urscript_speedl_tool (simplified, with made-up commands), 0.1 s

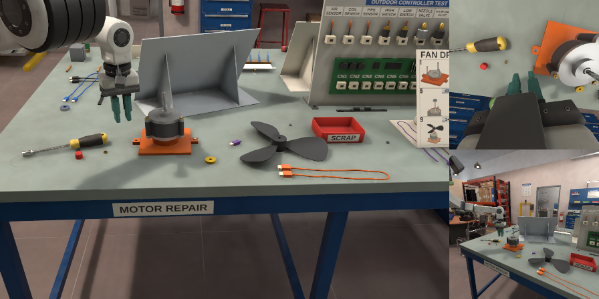R -262 489 993, 0 100 1, 89 0 46, 19. Base. Camera 1479, 2 51 86, 100 -4 0

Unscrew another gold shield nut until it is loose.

speedl(in_tool([-0.002, 0.121, -0.071, 0.01, 0.00, 0.70]), a=5)
rq_move(203)
set_base([0.000, 0.000, 0.00])
